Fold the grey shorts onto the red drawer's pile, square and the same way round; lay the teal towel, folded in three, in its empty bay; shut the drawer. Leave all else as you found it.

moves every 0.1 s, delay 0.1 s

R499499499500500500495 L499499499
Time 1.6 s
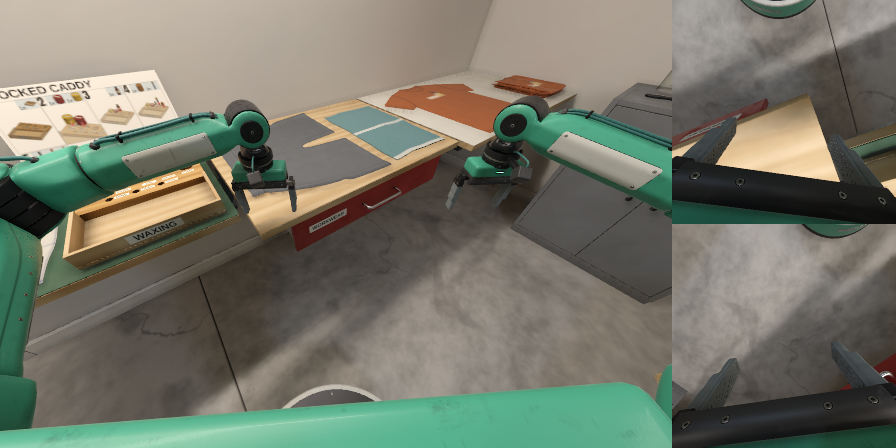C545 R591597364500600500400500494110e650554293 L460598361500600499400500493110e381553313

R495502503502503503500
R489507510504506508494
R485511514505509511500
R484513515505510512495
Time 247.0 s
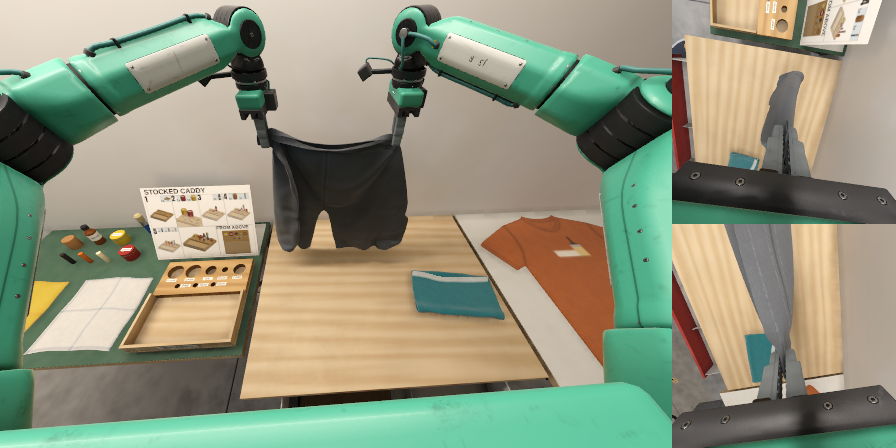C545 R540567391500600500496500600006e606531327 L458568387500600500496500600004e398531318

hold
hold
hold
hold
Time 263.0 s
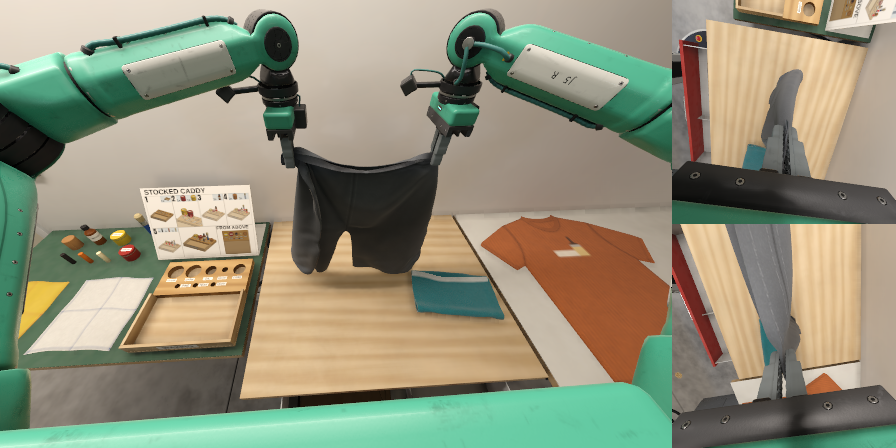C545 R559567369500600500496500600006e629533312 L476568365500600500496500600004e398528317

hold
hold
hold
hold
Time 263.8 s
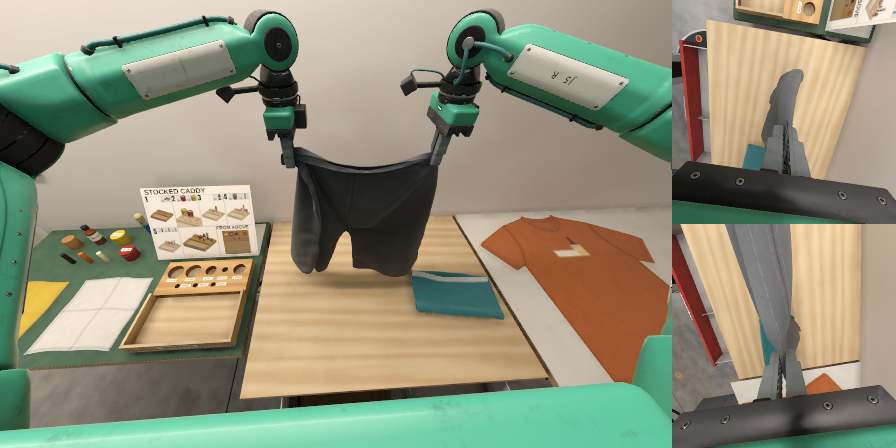C545 R559567369500600500496500600006e629533312 L476568365500600500496500600004e398528317

hold
hold
hold
hold
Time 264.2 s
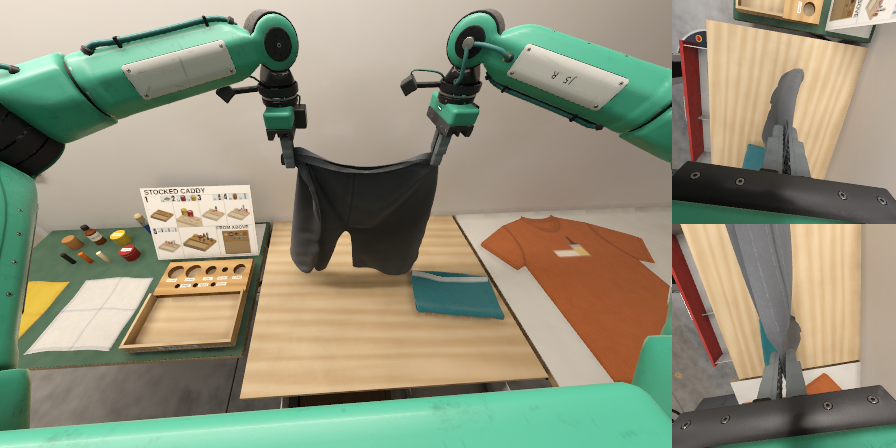C545 R559567369500600500496500600006e629533312 L476568365500600500496500600004e398528317

hold
hold
hold
hold
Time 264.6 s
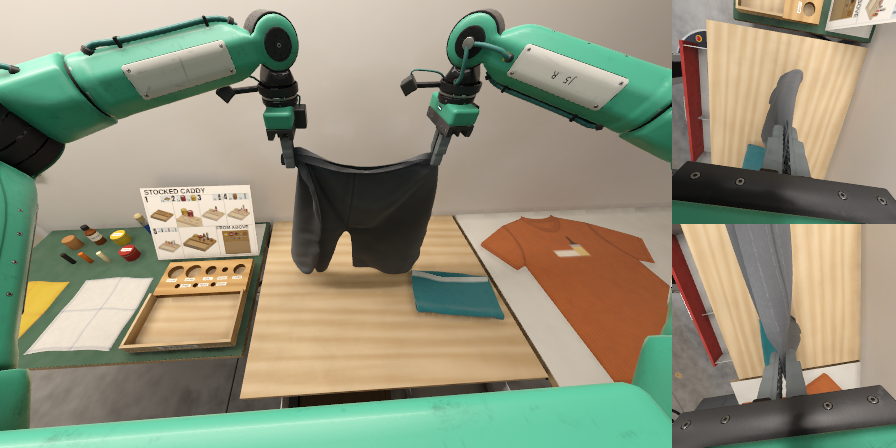C545 R559567369500600500496500600006e629533312 L476568365500600500496500600004e398528317

hold
hold
hold
hold
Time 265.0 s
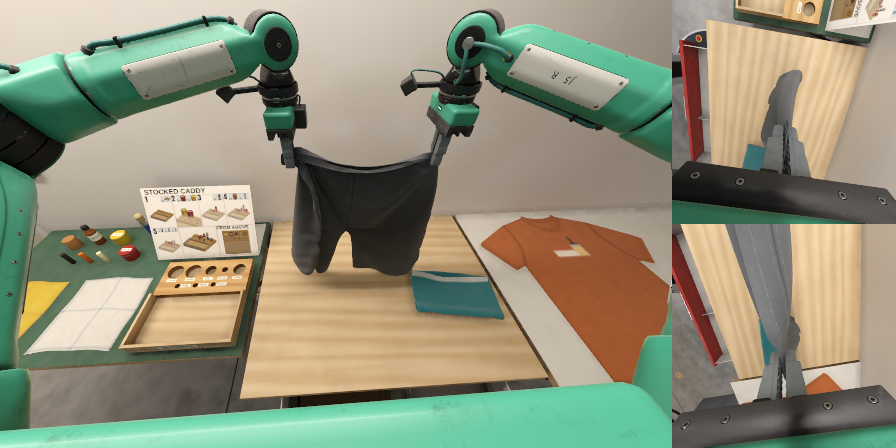C545 R559567369500600500496500600006e629533312 L476568365500600500496500600004e398528317

hold
hold
hold
hold
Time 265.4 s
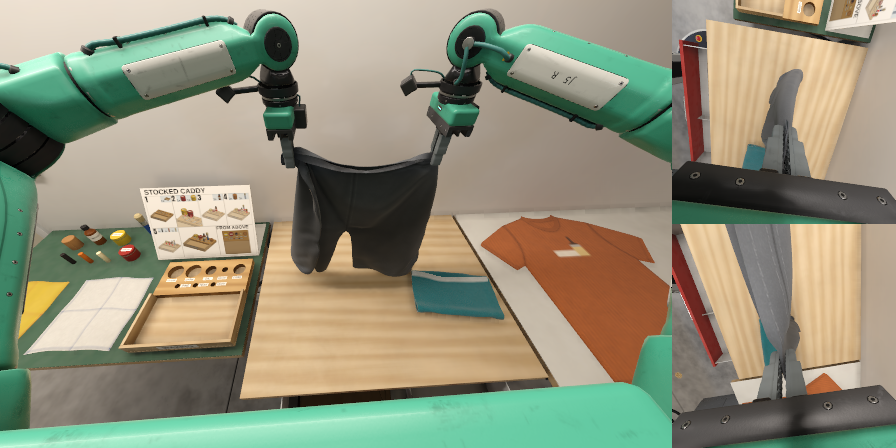C545 R559567369500600500496500600006e629533312 L476568365500600500496500600004e398528317

hold
hold
hold
hold
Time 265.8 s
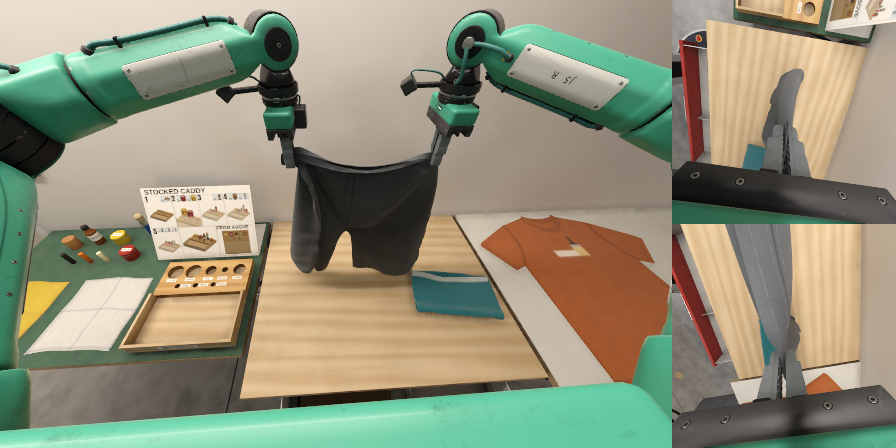C545 R559567369500600500496500600006e629533312 L476568365500600500496500600004e398528317

hold
hold
hold
hold
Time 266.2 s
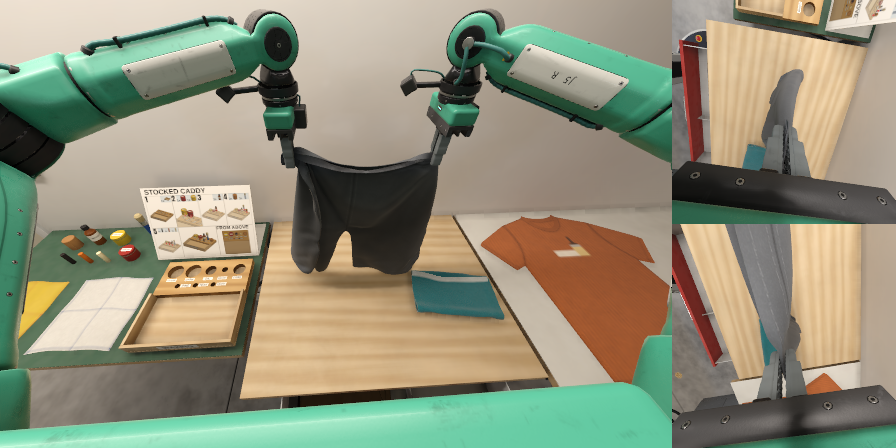C545 R559567369500600500496500600006e629533312 L476568365500600500496500600004e398528317

hold
hold
hold
hold
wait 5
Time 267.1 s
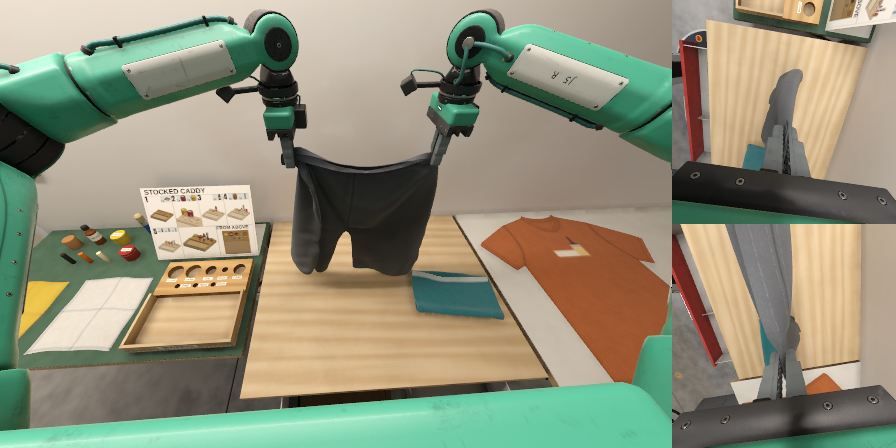C545 R559567369500600500496500600006e629533312 L476568365500600500496500600004e398528317

hold
hold
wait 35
R497492503500500499500 L498499503500500498500
R496486507500500497500 L496500508500500497500
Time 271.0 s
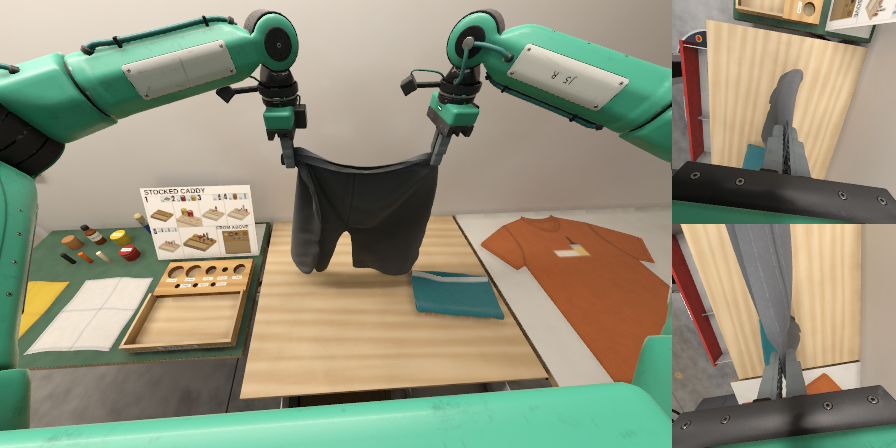C545 R559567369501600500496500600006e629533312 L476568365500600500496500600004e398528317

R494482511500500496500e483483508 L494501511500500496500
R493481512500499496500e481476506 L494501511501500496500
R492479512501499496500e479473505 L495500511501500496500
R492479511501500496500e477473505 L496499512501500496500
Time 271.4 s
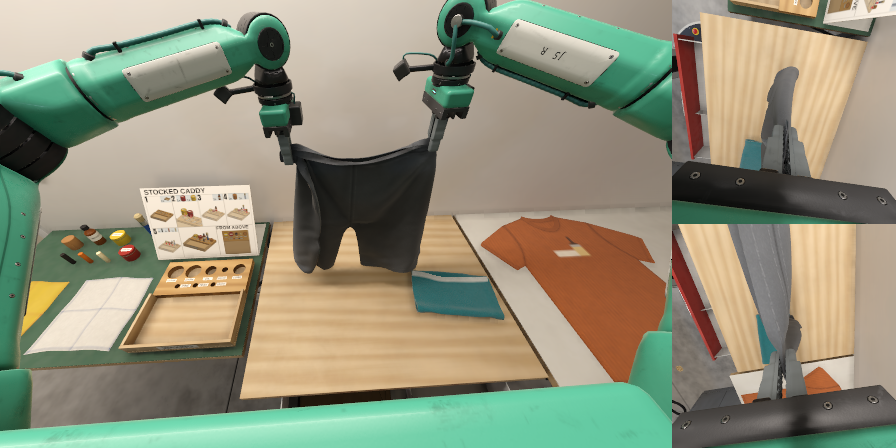C545 R556560374505600500496500600006e624527314 L475569370505600500496500600004e397530317

R493478512501500495500e474473505 L496499513500500495500
R493478513500500495500e472473505 L496500514500500495500
R492478514500500495500e470474505 L496501514500499495500
R491477515501500495500e468475504 L496500515501499495500
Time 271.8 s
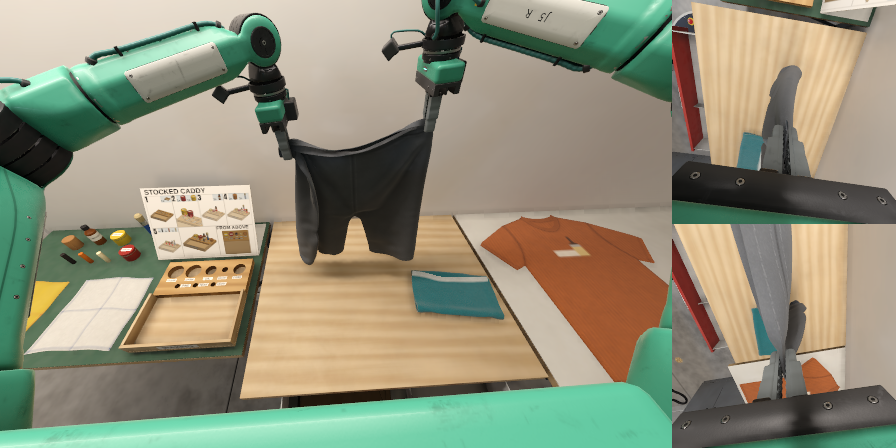C545 R554552380512599500496501600006e614515316 L473569377512599500496500600004e396532318

R490477514501500495500e466476503 L497500514501500495500
R490477513501500495500e465479504 L497499514501500495500
R490477513501500495500e465485506 L498499514500500495500
R491478514501500495500e465491508 L498500514500500495500
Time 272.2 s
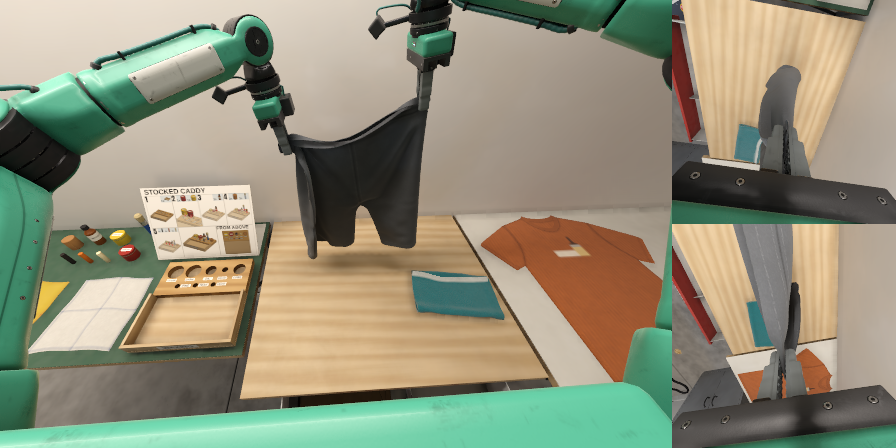C545 R550543386519598501496500600006e601505316 L472570383519598501496500600004e396535318

R491479514500499495500e463490506 L499500514501500495500
R491480513500499496500e462489505 L499499513501500495500
R490480511501500496500 L499499512500500496500
R491481510501500496500 L499499511500500496500
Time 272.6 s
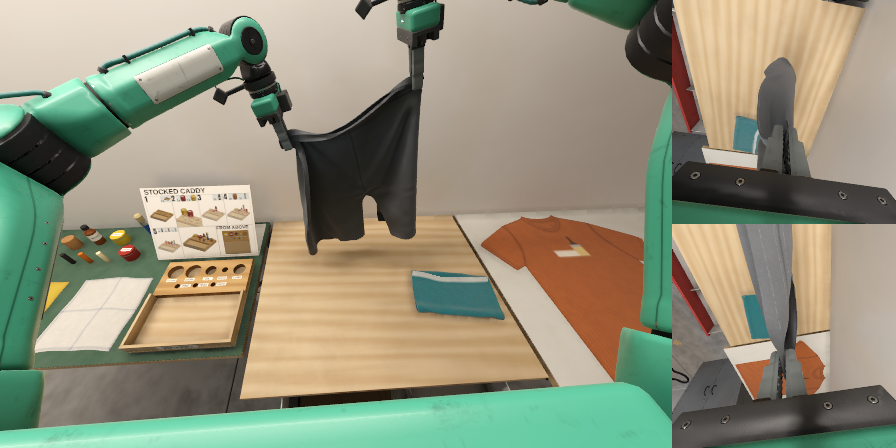C545 R546534393526597501496500600006e588499317 L472570390526597501496500600004e398537319

R492483510501500496500 L500499510501500496500
R493486509500500496500 L501499509501499497500
R495491504 L501499505
L501499501500500499500
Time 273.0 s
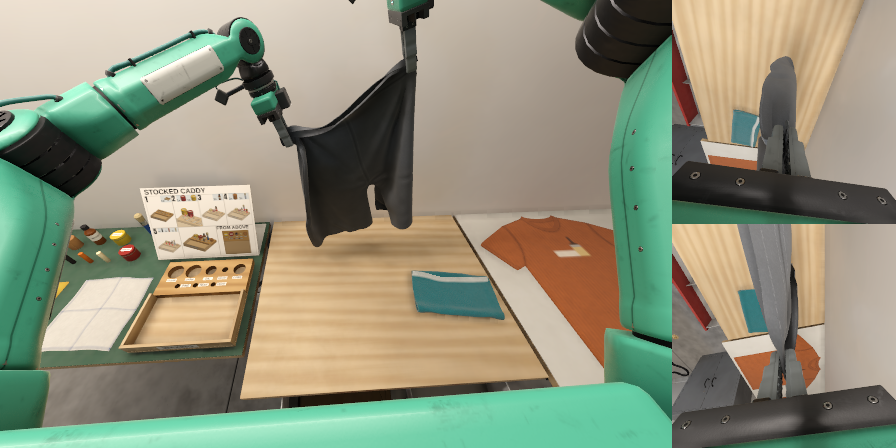C545 R542528397531595501496500600006e575499320 L472570394531595501496500600004e400539321

L501498498
hold
hold
hold
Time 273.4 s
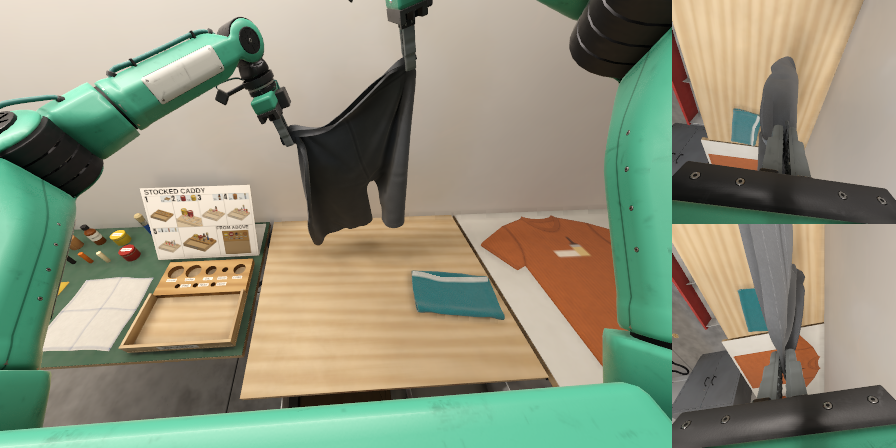C545 R542528397531595501496500600006e574499320 L472570395531595501496500600004e400539321

R500499498 L500499498
R501498496 L501498496
R503498494 L501497494
R503498493 L501497494
